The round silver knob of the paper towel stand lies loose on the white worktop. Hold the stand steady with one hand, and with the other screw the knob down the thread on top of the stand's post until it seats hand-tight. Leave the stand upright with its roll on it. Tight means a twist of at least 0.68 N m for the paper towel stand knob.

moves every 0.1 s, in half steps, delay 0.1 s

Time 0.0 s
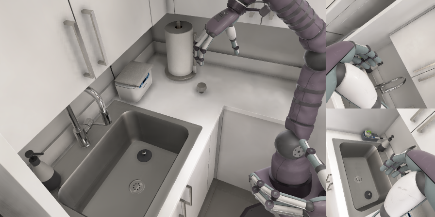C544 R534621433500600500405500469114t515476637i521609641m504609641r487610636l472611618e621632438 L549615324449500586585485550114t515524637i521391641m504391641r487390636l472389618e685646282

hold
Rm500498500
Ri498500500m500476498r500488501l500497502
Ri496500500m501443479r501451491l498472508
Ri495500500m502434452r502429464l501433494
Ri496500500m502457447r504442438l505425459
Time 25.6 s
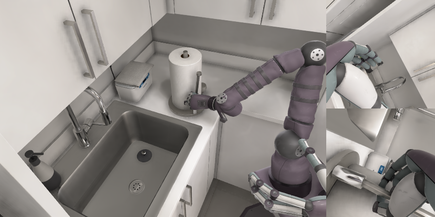C544 R515718490477534591403500475000t516539620i518548622m507539564r491537557l477536552e622637449 L548616325449500586585485550114t515524637i521391641m504391641r487390636l472389618e685646282

Rt499474502i498523501m500495512r501497510l501498506
Rt499476501m499497514r501497509l501498507
Rm499499510l500499505
Rt500497499i499502500m499502508r500499503
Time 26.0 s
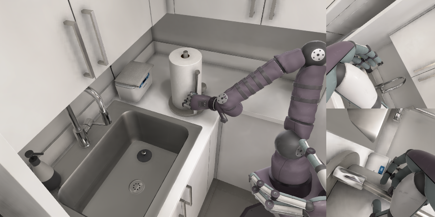C544 R516718489477534591403500475021t515515622i516569622m507534574r491533568l478532559e623637449 L549616324449500586585484550114t515524637i521391641m504391641r487390636l472389618e685646282

Rt501501500m500501506
Rt502502500i500499500m500501505
Rt501502500
Rt499502500i500499500
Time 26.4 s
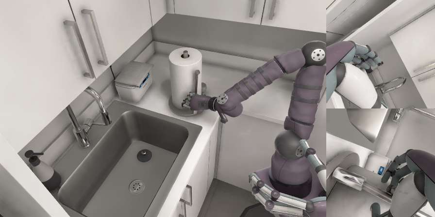C544 R516718489477534591403500475025t516513622i515571622m506536582r491532570l478531563e623637449 L549616324449500586585484550114t515524637i521391641m504391641r487390636l472389618e685646282

Rt499501500i500499500
Ri500499500
Rt500501500i500499500m500499500
hold
Rm500499499
Rm500499498
Rr499501500
Rm500498497
Rt501508500i501492500
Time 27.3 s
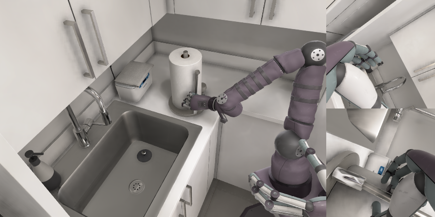C544 R515718489477534591403501475022t515516622i515569622m506536582r491532570l478531563e623637449 L548616324449500586585484550114t515524637i521391641m504391641r487390636l472389618e685646282

Rt501511500i501489500m500499498
Rt501510500i501488500r501499500
Rt500504500
Rt499495499i500500499m500500499r500500499l500500499
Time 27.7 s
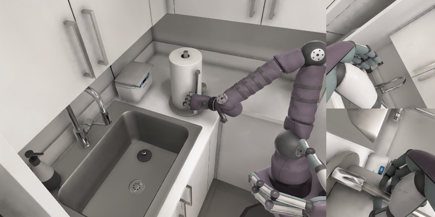C544 R516718489477534591403501475008t516524622i516558623m506535580r491532570l478531563e622637449 L549616324449500586585484550114t515524637i521391641m504391641r487390636l472389618e685646282

Rt500501498i501496496m500500496r500500497l500501497
Rt501508496i502490493r500500496
Rt502517495i503484492m500500496r500500496l500501497
Rt502516495i502486495m500500496r500501496l500501497
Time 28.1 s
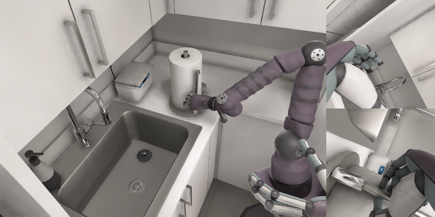C544 R516718489477534591403501475004t516525621i518550618m506537577r491532567l478532560e623637449 L549616324449500586585484550114t515524637i521391641m504391641r487390636l472389618e685646282

Rt502517495i501491498m500500496r500501496l500501497
Rt502517494i501491498m500500497r500501497l500501497
R499498494t502516494i501491498m500501497r500501497l500501497
R496498489t502511495i501494499m500501497r500501497l500501497
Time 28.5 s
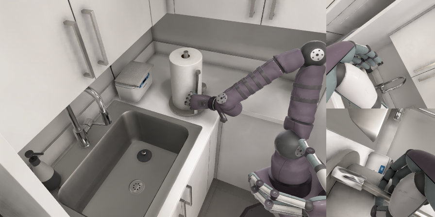C544 R516718490477534591403501475000t516532621i520543618m507538572r491534562l478534556e622637449 L548616325449500586585484550114t515524637i521391641m504391641r487390636l472389618e685646282

R491498482t502508497i499496500r500501497l500501497
R486498476t502506497i498497500m500500497r500501497
R482498472t502505498i498498501m500499498r500501498l499501498
R478498469t502502499i499507502m500497502r500500502l500500502
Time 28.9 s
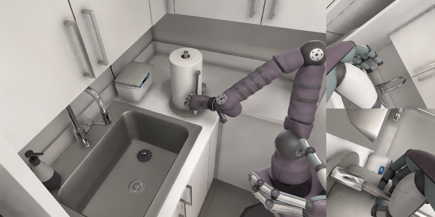C544 R515718489477534591403500476000t515531622i518543621m507539568r491535558l478535553e621637449 L549615325449500586585485550114t515524637i521391641m504391641r487390636l472389618e685646282

R480498471t502501499i499510502m500497508r500498509l500498507
R483498473t501498498i498512501r500498508
R488498480t500486498i497519500r500499507l500499506
Rt500485497m500500503r500499505l500499504
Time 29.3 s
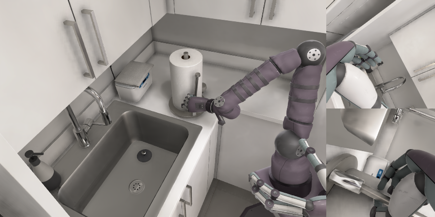C544 R512718485477534591403500475002t516528623i517554622m507536575r491533566l477533559e618636448 L549615325449500586585485550114t515524637i521391641m504391641r487390636l472389618e685646282

Rt500487497m500500503
Rt501493498m500499504
Rt499497498
R499498494t498499499
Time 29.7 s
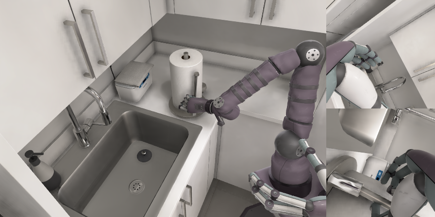C544 R512718484477534591403500475024t516512621i515567622m507535579r491532570l477532562e617636448 L549615324449500586585485550114t515524637i521391641m504391641r487390636l472389618e685646282

Rt498501498
Rt499502498
Rt499502498
Rt500502498
Rt501502498
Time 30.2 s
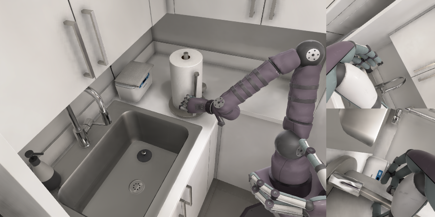C544 R512718484477534591403500475022t515514621i515567622m507535580r491532570l477532562e617636448 L549615325449500586585485550114t515524637i521391641m504391641r487390636l472389618e685646282

Rt502502498
hold
Rt502501499
hold
Rt502501499
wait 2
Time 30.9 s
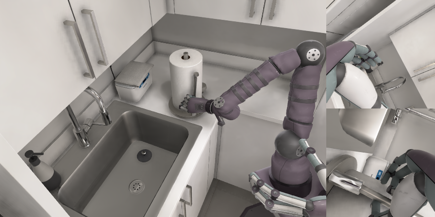C544 R512718485477534591403500475020t518516620i515567622m507535580r491532570l477532562e617636448 L549615325449500586585485550114t515524637i521391641m504391641r487390636l472389618e685646282

hold
Rt502502499
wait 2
R504498501e509506508 L492506509500506497500t500493502i500508500m500508500r500508500l501506503
R513498506 L484512526499512494500t500489502i500512500m500512500r500512500l501510503
R519498508 L472524550500522490500t500490502i500512500m500512500r500512500l500510502
R519498505 L466534570500528487500t500487500i500512500m500512500r500512500l500511500
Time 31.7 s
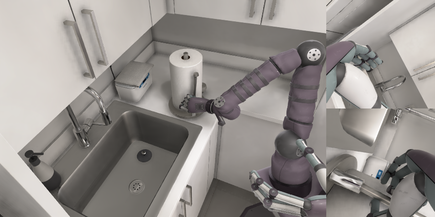C544 R513718485477534591403500475019t519518620i515567622m507535580r491532570l477532562e619636449 L548616326451500587586484548104t515518639i521398641m504398640r487398636l473395621e683646281

R519494490t497499501 L462544585499532486500t500488500i500512500m500512500r500512500l500510499
R517488470t496498502 L460548594499534486500t500489500i500512500m500512500r500512500l500510499
R517480447499500502500 L463550599499532489500t500489500i500512500m500512500r500512500l500511500
R509478429496496499500 L463552599499530489500t500489500i500512500m500512500r500512500l500512500
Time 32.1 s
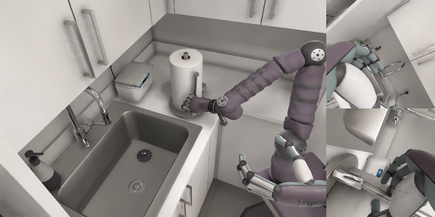C544 R515717484477534591403500475019t517517621i515567622m507535580r491532570l477532562e622637449 L543622338466503594591478534074t515503640i521414641m504414641r488413636l473410621e673642276

R485486426486488499500t499500500e517506504 L466554599499528492500t500490500i500512500m500512500r500512500l500512500
R460500431477480497500e504506508 L467554600499526492500t500492500i500511500m500511500r500511500l500511500
R446512440467472496500e498506512 L470556600498524493500t500495500i500505500m500505500r500505500l500505500
R447518451463468495500t500496500i500506500 L472558601498522496500t500495500i500503500m500504500r500503500l500504500
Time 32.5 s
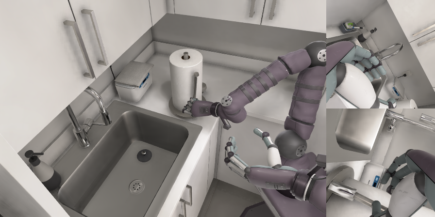C544 R514715473473539588404499471020t515516621i515567622m507535580r491532570l477532562e626638449 L538631354481505598594473519046t515490640i521429641m504429641r488428636l473425621e659637275

R464520465460466496500t499494500 L473558599498518496500t500504500i500502500m500501500
R485520477458466497500 L476558599498516499500t500494499i500507498m500505499l500502500
R515518497459470500500t500498500 L479558599498516499500t500500499i500501500m500501500
R543512514460476501500 L480556597497514500500t501488498i500505499m500503499
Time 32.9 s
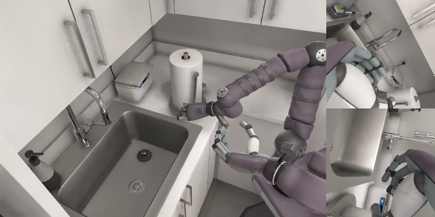C544 R507719466460556573411495455028t514511622i515573622m507535580r491532570l477532562e627639450 L534640370492507599595470509039t515488640i521434640m504433640r488431636l473429621e648632281

R567504532467484502500 L481556596499512502500t500499500i500497501m500498500
R584498543472492503500 L481556596499512502500
R600494558475500503500 L481558596499510502500
R612494571476506501500 L483558597497510503500
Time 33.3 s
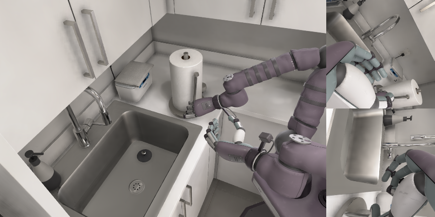C544 R514721468453568556416485448028t515511622i515573622m507535580r491532570l477532562e637638442 L532649385500508600596471502034t515482639i521434640m504433640r488431636l473429621e638628291

R619492582477512499500 L484560598499508504500i500499500e441490576
R620490590476516498500 L486560599498506506500
R615488599475522495500 L486560599498506506500
R607488606474528494500 L486558599498504506500
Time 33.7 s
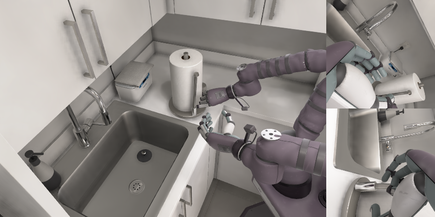C544 R531721480455574549414478454028t515511622i515573622m507535580r491532570l477532562e641634426 L529658401505509600596472498036t515484639i521433641m504433640r488431636l473429621e628626302

R592486612474534491500 L486558599496504507500
R577486615472538490500 L487560598498502509500
R555486612469540487500 L489558599497500510500
R534488607467540486500 L487558598497498510500
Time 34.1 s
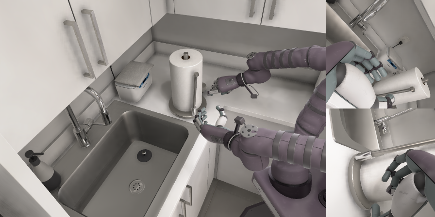C544 R547719496465583544407475472028t515511622i515573622m507535580r491532570l477532562e636631421 L527667417507511599597476496036t515484639i521432641m504433640r488431636l473429621e619627313

R507488599466538485500 L490556600496498512500
R487490592466538485500 L490554600496498512500e459522585
R469492586465536487500 L490554600494496513500e468524596
R455494577465536487500 L489552602494494513500
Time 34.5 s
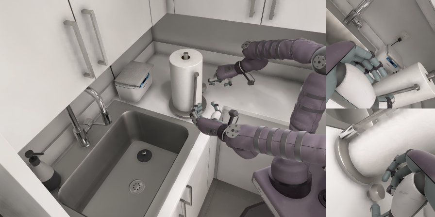C544 R551718512480592533402480496028t515511622i515573622m507535580r491532570l477532562e620628426 L525677433506513599598482497036t515484639i521432641m504433640r488431636l473429621e610630324

R443496570465534487500 L489550602493492515500
R432498564465532487500 L489546602492490516500
R430500554466528488500 L490540595492488516500
R432500548470524489500 L492534586492488516500
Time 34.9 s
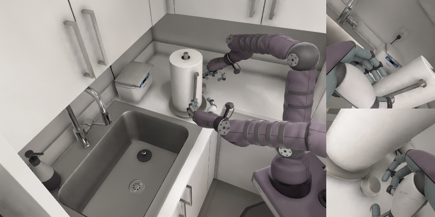C544 R544718523492598517402489517028t515511622i515573622m507535580r491532570l477532562e603630435 L523685449501518598599489501036t515484639i521432641m504433640r488431636l473429621e607634340

R440500536476520491500 L494524570493488515500
R450498526482516493500 L497516554493490512500
R467498515488510496500 L498508534495492509500
R482498506
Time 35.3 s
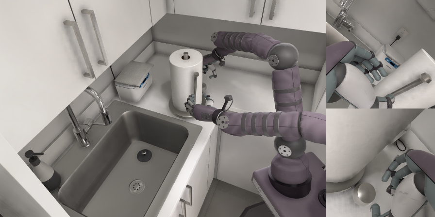C544 R534719530499600503405498530028t515511622i515573622m507535580r491532570l477532562e592634443 L521690461494522597600498507036t515484639i521432641m504433640r488431636l473429621e611639355

R494498501497502500500
hold
hold
hold
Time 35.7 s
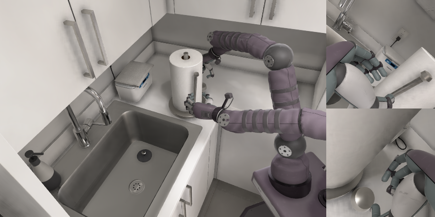C544 R532718530500600500405500532028t515511622i515573622m507535580r491532570l477532562e590635445 L520691464491523597600500509036t515484639i521432641m504433640r488431636l473429621e612641358

hold
hold
R503498500 L503498497
hold
L503496497
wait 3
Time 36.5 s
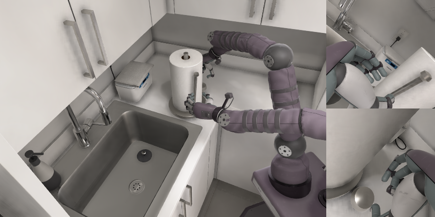C544 R532718531499600500405500532028t515511622i515573622m507535580r491532570l477532562e590635445 L520691463491523597600500509036t515484639i521432641m504433640r488431636l473429621e612640358

Rt500499500
Rt501497504i500504505m500500505r500500501
Rt504488513i501515513m499503523r500499515l500497507
Rt500477516i502523515m497533550r498514544l498498533
Rt499472511i504528511m498557551r497549561l494528559
Rt499479503i505519505m499565533r497575546l492572549
